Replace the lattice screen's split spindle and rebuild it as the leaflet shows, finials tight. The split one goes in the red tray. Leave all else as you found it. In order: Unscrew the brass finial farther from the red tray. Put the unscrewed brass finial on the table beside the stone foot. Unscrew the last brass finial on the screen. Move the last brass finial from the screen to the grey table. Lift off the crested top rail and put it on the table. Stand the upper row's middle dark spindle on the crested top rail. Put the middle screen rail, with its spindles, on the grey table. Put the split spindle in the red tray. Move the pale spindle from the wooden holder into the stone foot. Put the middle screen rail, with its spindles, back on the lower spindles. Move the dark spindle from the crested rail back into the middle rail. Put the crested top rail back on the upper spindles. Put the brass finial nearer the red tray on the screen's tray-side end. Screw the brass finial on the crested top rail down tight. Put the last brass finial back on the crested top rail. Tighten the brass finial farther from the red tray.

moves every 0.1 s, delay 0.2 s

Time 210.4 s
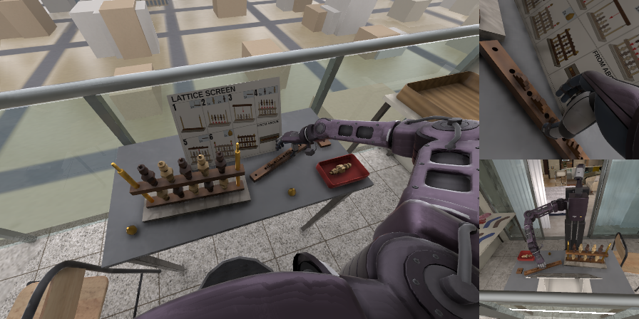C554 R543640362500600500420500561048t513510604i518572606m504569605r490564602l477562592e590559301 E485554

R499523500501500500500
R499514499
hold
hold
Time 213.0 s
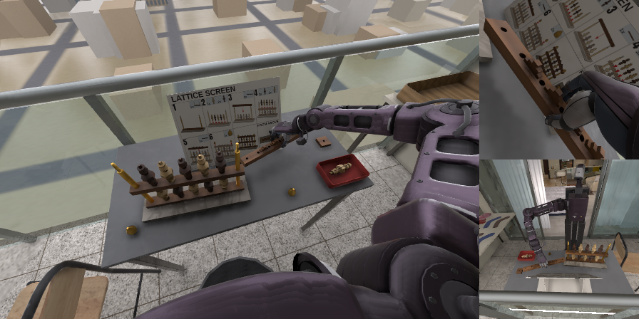C554 R533626363501600501423500564031t513522606i517564607m504569605r488555605l477562592e588550304 E485554

R456462480500507500500
R456463479500507500500
R455463478500507501500
R456464478500507501500e477480514
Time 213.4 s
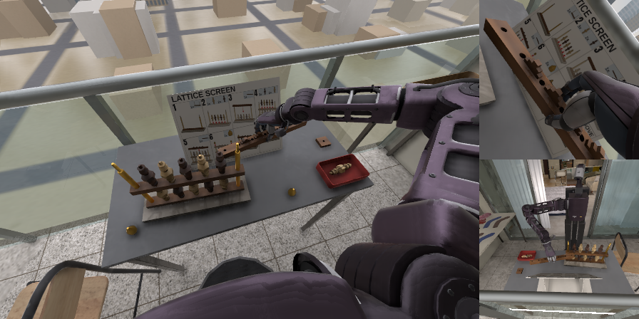C554 R516610356501600500429500571031t513522606i517564607m504569605r488555605l477562592e585543306 E485554

R456464479499507500500
R456464478499507500500
R455464477500507500500
R455467476500506500500
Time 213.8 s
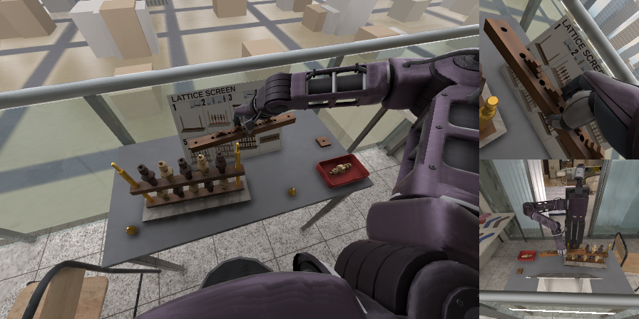C554 R500596348500600501436500577031t513522606i517564607m504569605r488555605l477562592e576535312 E485554

R454470474500506500500e455469509
R453475470500505500500e451468505
R453481466500504500500e449474503
R456491463e449479500
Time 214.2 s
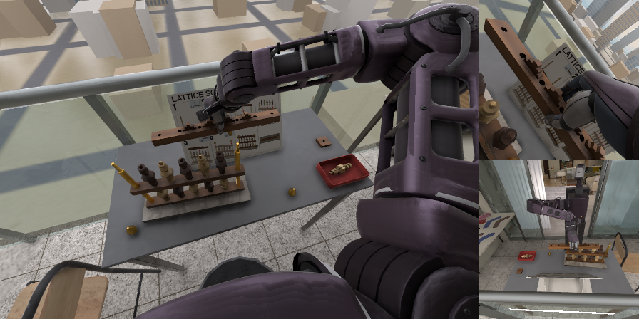C554 R481582339500600500444500583031t513522606i517564607m504569605r488555605l477562592e559524317 E485554

R460499463500501500500e449478495
R471508471e459483493
R482512482e473493495
R492508492
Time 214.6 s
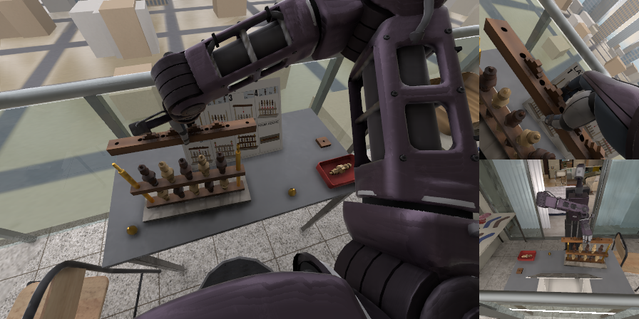C554 R461576323501600500448500586031t513522606i517564607m504569605r488555605l477562592e537514317 E485554

R498503497
hold
hold
R500502497503501501500
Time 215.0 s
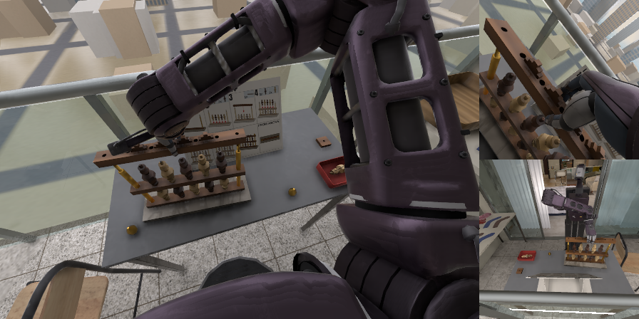C554 R456580319501600500448500586031t513522606i517564607m504569605r488555605l477562592e530512316 E485554

R500504496505502501500
R500503497
hold
R500500499
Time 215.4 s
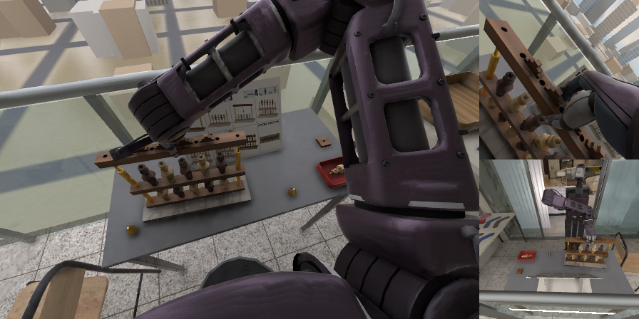C554 R456581318500600504449497586031t513522606i517564607m504569605r488555605l477562592e529512316 E485554

hold
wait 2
R500500499501499500500
R500501500
R500502499
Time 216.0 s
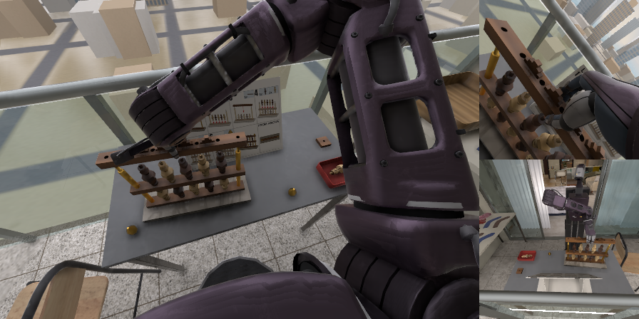C554 R457581318500600504450496586031t513522606i517564607m504569605r488555605l477562592e529512316 E485554

R499503499
R499504499
R499505499
R500505498
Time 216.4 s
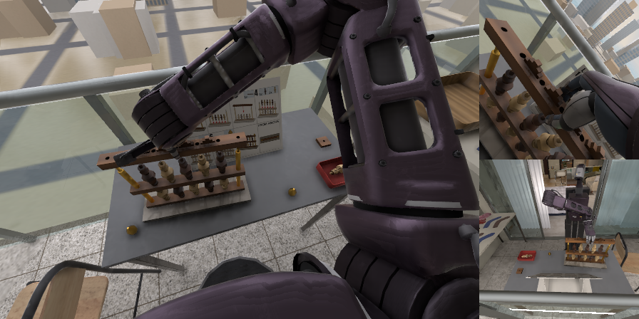C554 R457582318500600505449496586031t513522606i517564607m504569605r488555605l477562592e528513316 E485554

R500504498
hold
hold
R499499499
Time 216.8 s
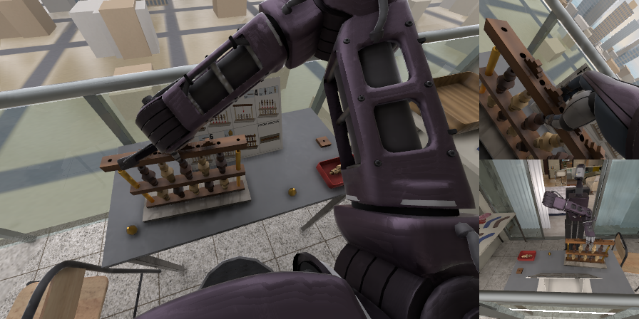C554 R457584318500600505449496586031t513522606i517564607m504569605r488555605l477562592e528514317 E485554

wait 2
R499500499500501500500
R499502499
R499504499
R499506499
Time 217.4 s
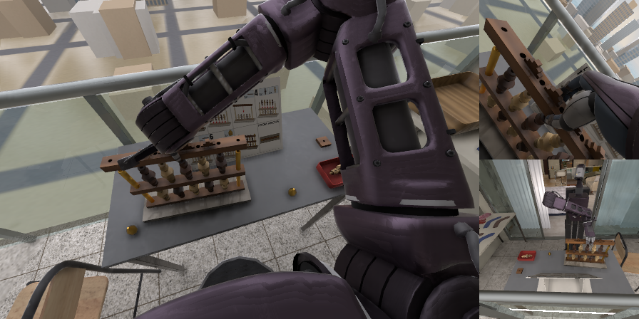C554 R457585318500600505449496586031t513522606i517564607m504569605r488555605l477562592e528515317 E485554

R500506499
R500504499
hold
hold
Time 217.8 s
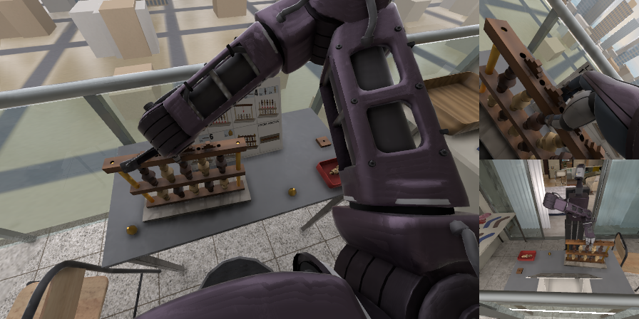C554 R457587318500600505450496586031t513522606i517564607m504569605r488555605l477562592e527516318 E485554

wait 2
R499500498
R499503498
R500505498
R500506499
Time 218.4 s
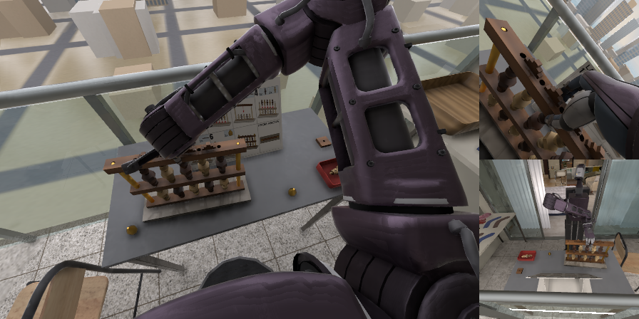C554 R457588318500600505450496586031t513522606i517564607m504569605r488555605l477562592e527517318 E485554

R499505499
R499503499
hold
hold
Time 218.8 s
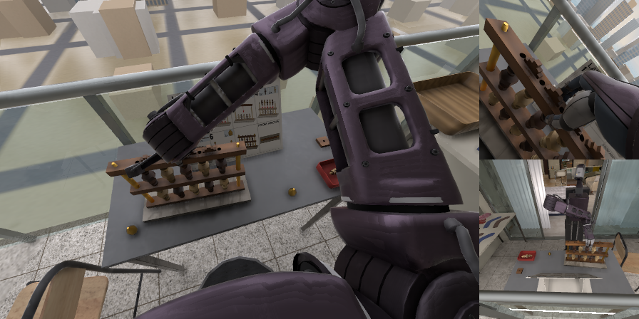C554 R457590318500600505450496586031t513522606i517564607m504569605r488555605l477562592e526518318 E485554

hold
Rt499486499i500509500r500510500
Rt500479498i500514499r499516500
Rt501478498i500517498r500517499
Rt501486499i500507499r500508499
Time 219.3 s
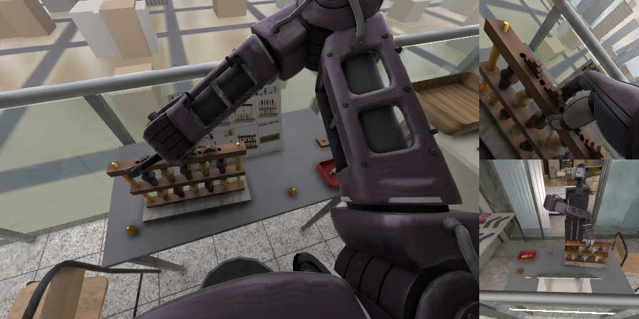C554 R457591318500600505450496586032t513522605i517565608m504569605r488556605l477562592e526519319 E485554

Rt499497499i500497499r501497498
Rt499505500i500493499r501493499
Rt499507500r501494499
Rt500506501r501497499
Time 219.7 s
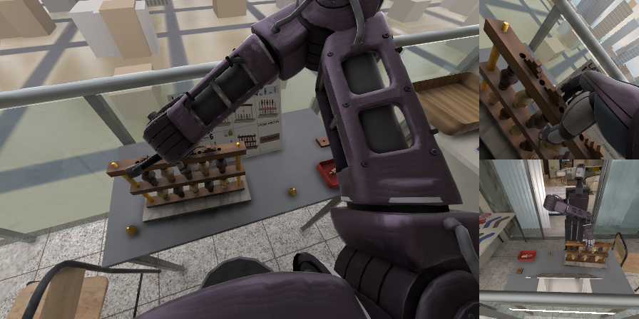C554 R457590318500600505450496586058t514502604i517577606m504569605r488569604l477562592e526519319 E485554

hold
Ri501500500
hold
hold
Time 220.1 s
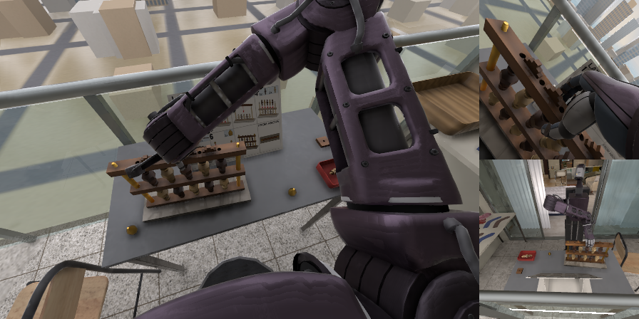C554 R457590318500600505450496586049t513509604i517572605m504569605r489563602l477562592e526519319 E485554

R499487500497502500500t500503500i502495500m502498500r501473479l505476487e504489496
R501474501495504500500r502470453l506469465e510481493
R514467504i502495500l504477459
R530468508t500511499i500496500m500495500
R546475512t499500500i500499500m500500501l500501492
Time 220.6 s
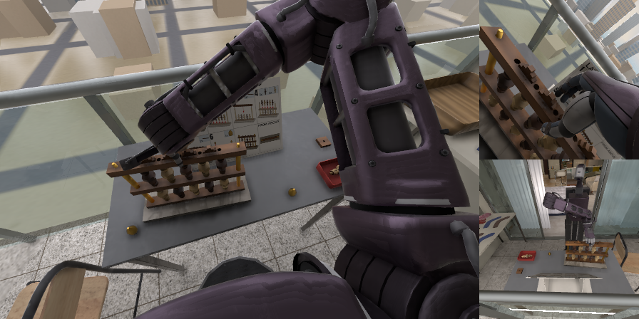C554 R457586318500600501452499588044t513511605i519569605m505567605r491537581l481538579e528515317 E485554

R557484515499501499500m500501500l501500498e565497489
R561495516499503499500t500495500l500500499e566506486
R560505515499504499500t500498500e563513484
R558516514499506499500
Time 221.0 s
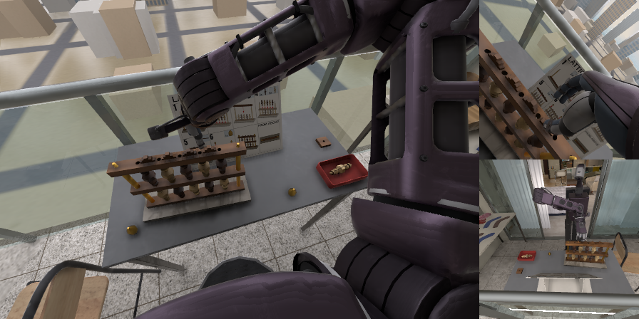C554 R471576322499600500453499588037t513516604i520566605m505565605r492533556l482533551e550511314 E485554

R554525512499508498500
R550537509498508498500
R543545505498508498500
R534552498499506499500
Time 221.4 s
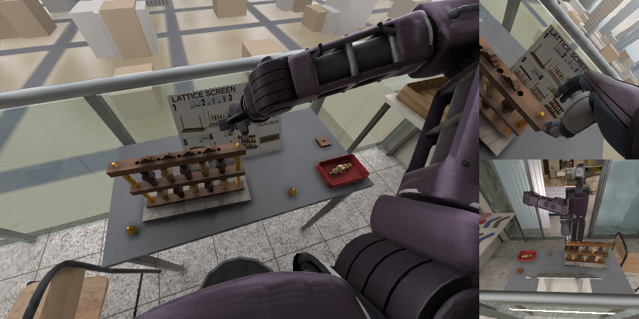C554 R499581330500600499461501592042t512512604i520566605m505567605r492533555l482533550e574520307 E485554

R525557492500504499500
R517560487500502499500
R511561485e507546500
R508561484500501500500
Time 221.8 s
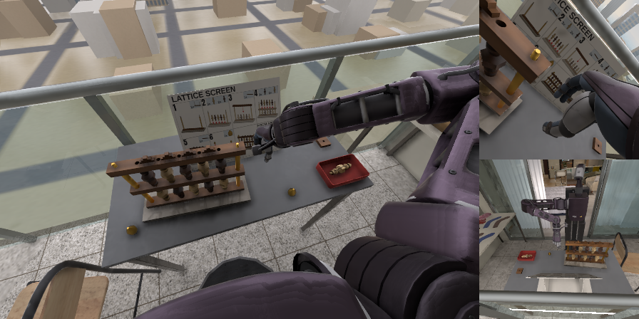C554 R515602330501600496469504595042t512512604i520566605m505567605r492533555l482533550e586536304 E485554

R507558483e502545497
R505547486e499535497
R503534490
R501518494
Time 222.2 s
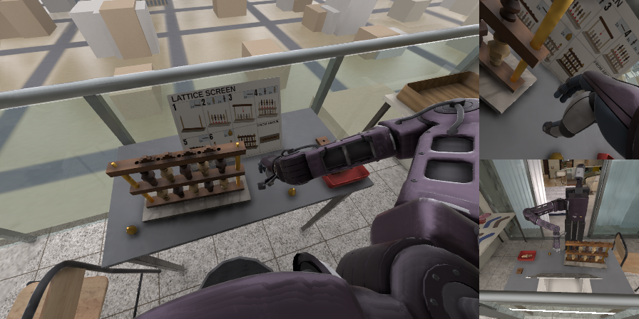C554 R519628323502600496470504595042t512512604i520566605m505567605r492533555l482533550e587554304 E485554

R500506497
hold
hold
R499497500
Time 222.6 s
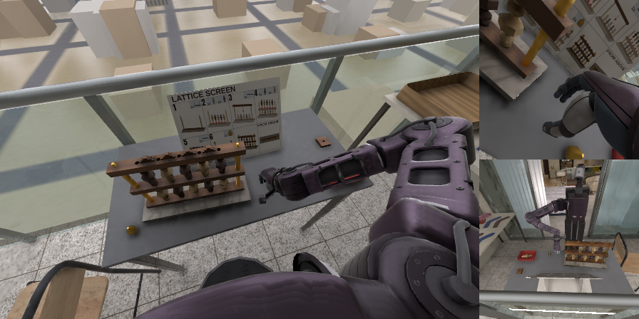C554 R520637320501600496470504595042t512512604i520566605m505567605r492533555l482533550e587561304 E485554

R499492500e500492500
R499484500e501485499
R499477500e501479499
R499476499e501478499
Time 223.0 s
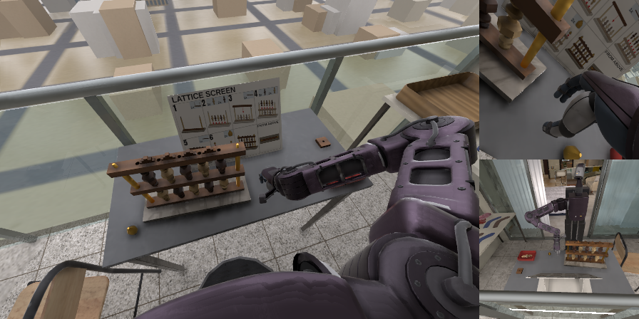C554 R520637320501600496470504595042t512512604i520566605m505567605r492533555l482533550e587561304 E485554

R499478499e501479499
R499478499e501479499
R499479500e501480499
R499481500e501481499
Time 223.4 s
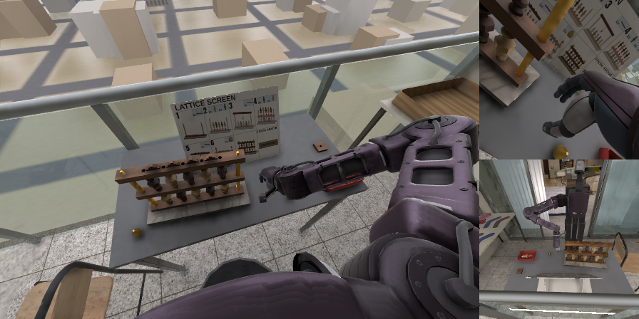C554 R520635320501600496470504595042t512512604i520566605m505567605r492533555l482533550e587561304 E485554

R499480499e500480499
R499479499e500478500
R499482499e499479500
R499489500e499485501
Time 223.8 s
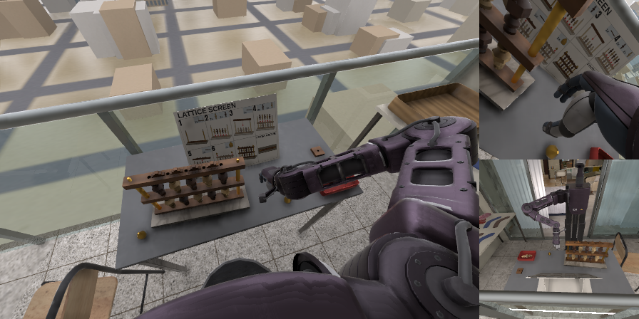C554 R520636320501600496470504595042t512512604i520566605m505567605r492533555l482533550e587560303 E485554

hold
hold
hold
hold
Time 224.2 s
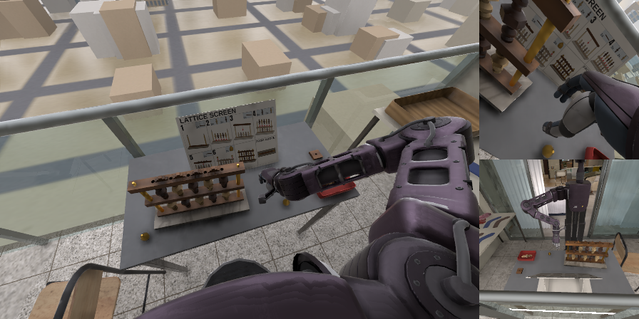C554 R520638321501600496470504595042t512512604i520566605m505567605r492533555l482533550e586560304 E485554

R507507500e507504492
R517516500499501499500e515508484
R529527501
R536535502499502500500
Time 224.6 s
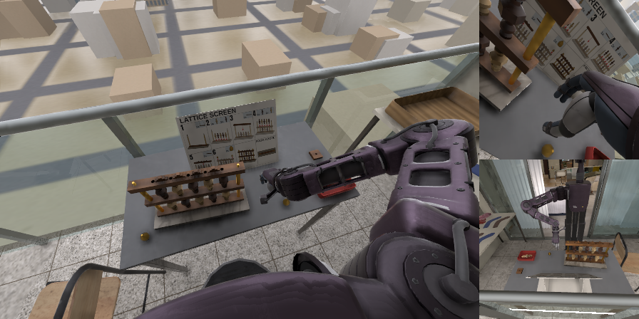C554 R522640321502600496470504595042t512512604i520566605m505567605r492533555l482533550e588561303 E485554

R540539502498503500500
R538537502
R531530502499502499500
R523522501
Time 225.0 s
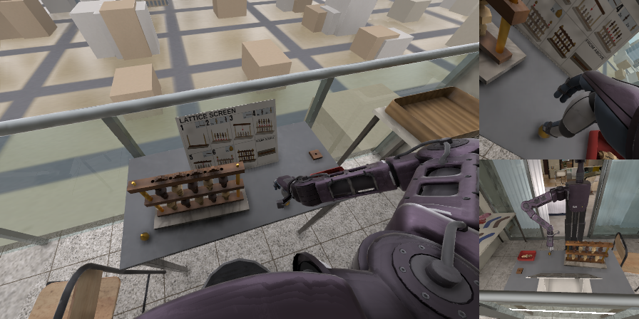C554 R537654322502600493474507596042t512512604i520566605m505567605r492533555l482533550e593565295 E485554

R511511501
hold
hold
hold
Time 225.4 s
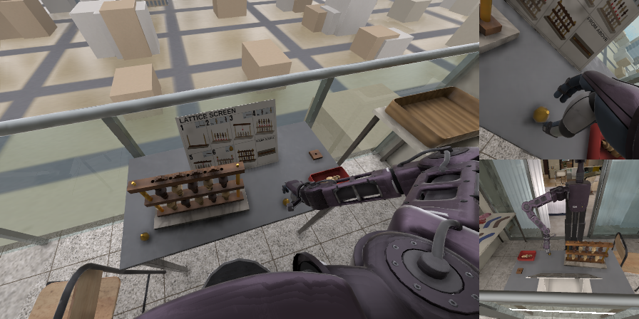C554 R546662322502600493475508596042t512512604i520566605m505567605r492533555l482533550e595567292 E485554

hold
hold
R499500500
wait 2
R499499500
hold
R499502500
R499513500500501500500
R499524500
R499527499500501500500
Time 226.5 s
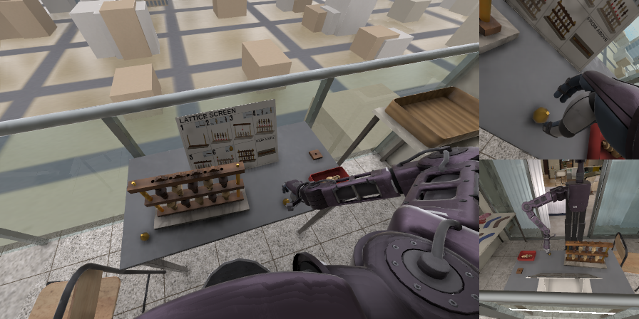C554 R545663323503600493475508596042t512512604i520566605m505567605r492533555l482533550e595567292 E485554

R499524499
R499515499
R499505499500500500500
hold
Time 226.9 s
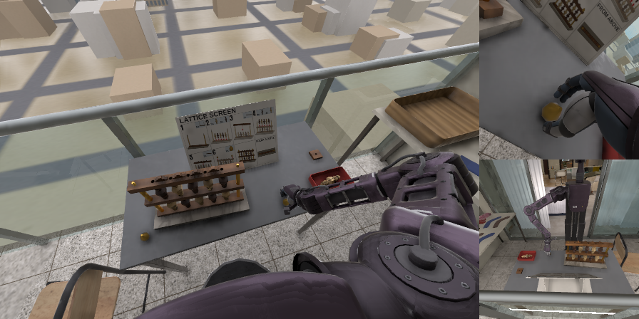C554 R545672322502600492476508597042t512512604i520566605m505567605r492533555l482533550e591574294 E485554

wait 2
Rt500506500i500494500m500494500
Rt500512500i500488500m500488500
Rt500508500i500492500m500491500
Rt501515497i499493499m500494498r500501499l501500499
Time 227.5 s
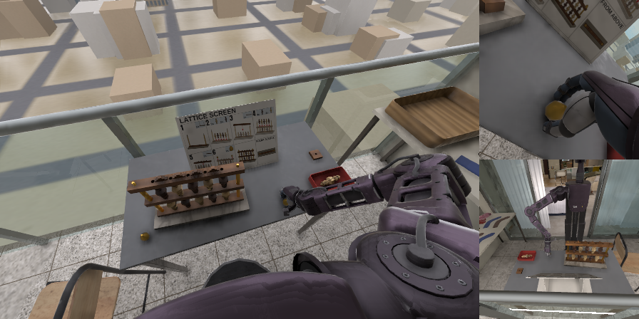C554 R545674322502600492476508597041t512512604i520566605m505567605r492533555l482533550e590575294 E485554

Rt504533486i498485495m499485494r500500498l501500498
Rt507547469i497475489m499476487r500500497
Ri497474488m499475486l501500498
Rt505539477i497477490m500476488r500500498l501500498
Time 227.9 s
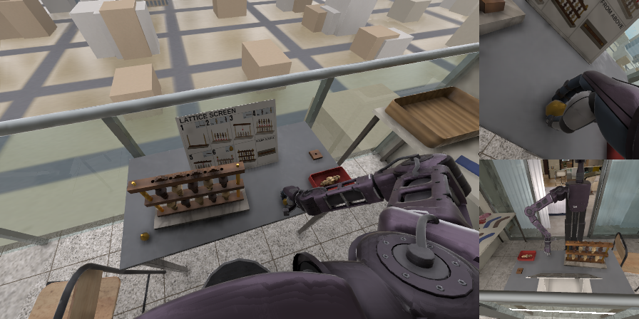C554 R545674322502600492476508597020t513524604i519556605m505558605r492534554l482533549e590575294 E485554

Rt503532484i497481493m501479491r500500498
Rt502527487i497484494m501483493r500500498l500500498
Rt501522491i498488496m501487495r500500498l500500498
R499498500500499500500t500515495i499492498m500491497r500500498
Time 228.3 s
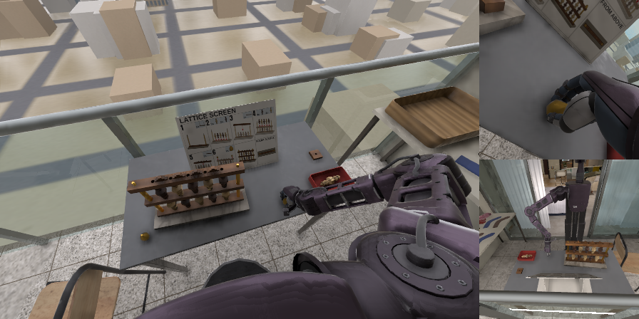C554 R545674322502600492476508597018t513526604i520555605m504558605r492533552l483533547e590575294 E485554

R497487498500496500500t500510497i499495499m500493498r500500498l500500498
R492473496500489500500t500509498m500494498r500501498l500501498
R483459491500476500500i499495499m500493498
R475450485499463500500t501514496i499493498m500491497e517468490
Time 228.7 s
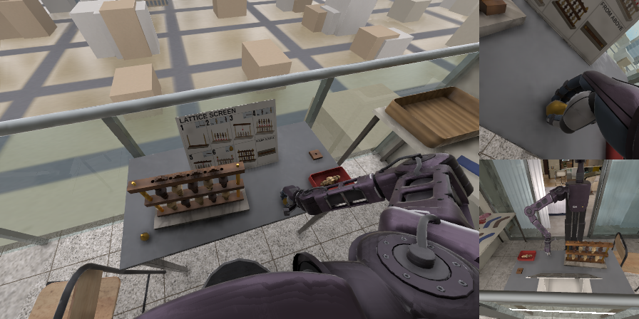C554 R545672322502600492474508596020t512524604i520555605m505558605r492533549l482533545e591574293 E485554

R472446483499458500500t502522492i499490497m500487495r500501499l500501500e515468490
R471447484500458500500t503527489i498488496m500485494e509470495
R471448485500458500500t503527489i498488496e503469502
R472450487499458500500t503527489i498487496m499484494r499501499e498469508
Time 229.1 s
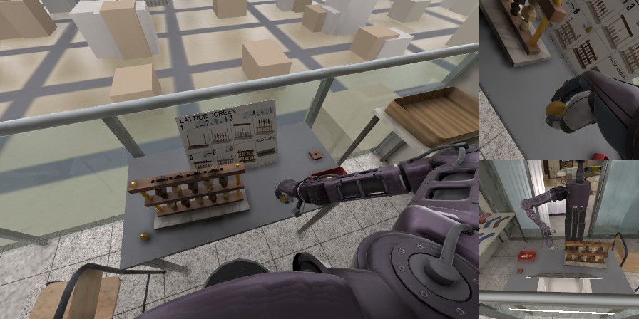C554 R537653317506600494434509575019t512524604i520554605m505557605r492534548l482534543e597562290 E485554

R472452491499459500500
R471452494499458500500t502525490i498488496m499485494l500501499e487477517
R470453498500457500500t502521493i498491497m499488496r500501500e486488517
R467453502499454500500t501517495i499493498m500491497e478493525
